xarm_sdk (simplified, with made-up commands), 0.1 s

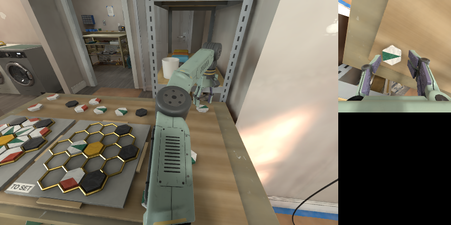R 888 -74 70, -1 0 -100, -48 88 0, 68. Base. Head 8 35. Camera 244 13 430, 81 12 -57, 15 -99 0
arm.set_servo_cartesian([887.9, -73.5, 69.8, 179.8, -0.2, -151.6])
arm.set_gripper_position(481)
base.move(0.0, 0.0, 0.0)
head.move(8.4, 34.6)

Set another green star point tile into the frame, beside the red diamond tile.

arm.set_servo_cartesian([896.7, -78.3, 67.8, 180.0, 0.2, -152.1])
base.move(-0.2, 0.0, 0.0)
